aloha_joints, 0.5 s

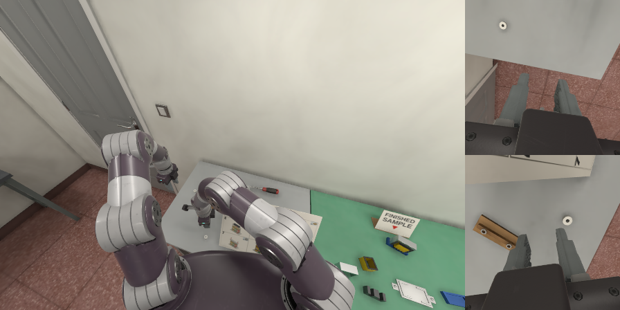R joints -52 50 29 76 -1 26 138, 328 155 99, 1 -1 -100, -99 -10 -1, 36. L joints 21 30 27 86 0 37 -124, 455 343 224, 0 0 -100, -97 23 0, 36. Torso joints 827. Base. Camera 24 8 905, 70 4 -71, 6 -100 0
[0.370, 0.523, 0.477, 1.499, -0.002, 0.642, -2.173, 0.38, -0.915, 0.865, 0.503, 1.319, -0.022, 0.452, 2.404, 0.38, 0.827, 0.000, 0.000, 0.000]

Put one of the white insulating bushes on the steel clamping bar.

[0.370, 0.524, 0.476, 1.498, -0.002, 0.642, -2.172, 0.38, -1.016, 0.917, 0.549, 1.318, -0.001, 0.351, 2.325, 0.38, 0.827, 0.000, 0.000, 0.000]
